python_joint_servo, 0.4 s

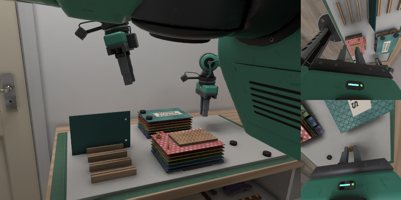R joints 81 34 -97 93 -98 78 -17, 605 -146 934, -1 1 -100, 98 -21 -1, 16. L joints 102 59 -98 124 107 -79 128, 448 210 1114, -10 -23 -97, 90 -43 1, 28. Torso joints 719. Base. Camera -116 355 1211, 91 -33 -26, -34 -94 2
right.servo_j([1.407, 0.588, -1.689, 1.628, -1.713, 1.367, -0.295])
right.gripper.move(0.016)
left.servo_j([1.784, 1.034, -1.706, 2.172, 1.873, -1.382, 2.231])
left.gripper.move(0.028)
torso.move(0.719)
base.move(0.000, 0.000, 0.000)

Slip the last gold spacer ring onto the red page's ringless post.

right.servo_j([1.407, 0.493, -1.672, 1.789, -1.743, 1.429, 0.196])
right.gripper.move(0.013)
left.servo_j([1.833, 1.191, -1.622, 2.133, 2.056, -1.486, 2.103])
